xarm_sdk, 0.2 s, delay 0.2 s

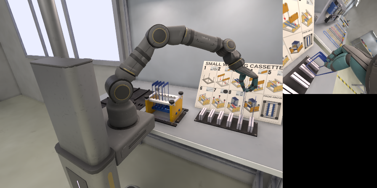R 421 -444 191, 0 0 -100, 0 -100 0, 0, tips 14 34 103, 18 44 104, 4 43 101. Base. Camera -394 -447 502, 74 54 -40, 56 -82 -8
arm.set_servo_cartesian([421.3, -444.5, 191.5, 180.0, 0.1, 0.1])
arm.set_gripper_position(0)
arm.move_thumb(14.1, 34.1, 103.3)
arm.move_index(17.8, 43.7, 103.6)
arm.move_middle(4.3, 43.1, 101.1)
base.move(0.0, 0.0, 0.0)

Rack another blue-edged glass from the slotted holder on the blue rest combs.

arm.set_servo_cartesian([421.3, -444.7, 201.5, 179.9, 0.1, 0.0])
arm.set_gripper_position(1)
arm.move_thumb(14.7, 41.5, 100.6)
arm.move_index(17.2, 38.2, 101.3)
arm.move_middle(4.3, 39.2, 98.8)
base.move(0.1, -0.2, 0.0)
